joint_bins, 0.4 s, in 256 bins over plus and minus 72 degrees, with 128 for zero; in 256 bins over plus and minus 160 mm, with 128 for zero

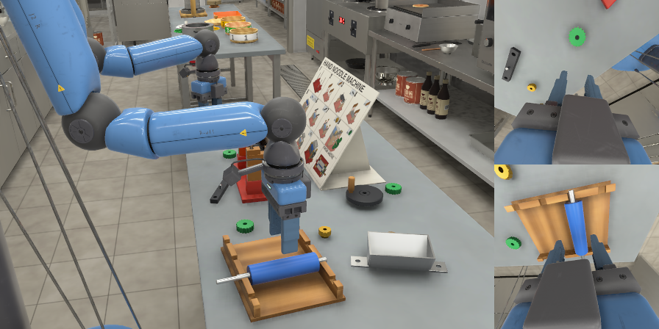R joints 29 8 90 0 -97 -23, 435 -409 101, 0 1 -100, -10 -99 -1, 52. L joints 2 13 83 0 -96 -70, 517 234 103, 0 0 -100, -93 -38 0, 36. Torso joints 831. Base. Camera 103 -1089 600, 33 84 -42, 92 -38 -4

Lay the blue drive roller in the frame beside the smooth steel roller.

129 128 126 128 130 127 141 128 128 128 128 128 128 98 128 128 128 128
